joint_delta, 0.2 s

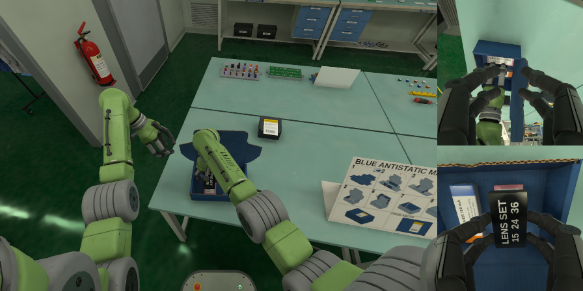R joints -28 11 53 25 35 -109 -24, 525 42 907, -1 -1 -100, 5 100 -1, 44, tips 18 -31 146, 18 29 146, -18 30 146, -18 -30 146. L joints 13 9 67 31 85 -145 -123, 568 203 1061, -1 -45 -89, 100 6 -4, 29, tips 18 23 146, 18 -22 146, -18 -22 146, -18 21 146. Torso joints 820. Base. Head 0 52. Camera 110 3 1660, 62 0 -79, 0 -100 0

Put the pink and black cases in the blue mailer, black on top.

R501514450501475556471486t500516495i500475491m500476493r500525492 L488607389478487528424504t500501501i500498501m500498501r500502501 B500500500 E501500
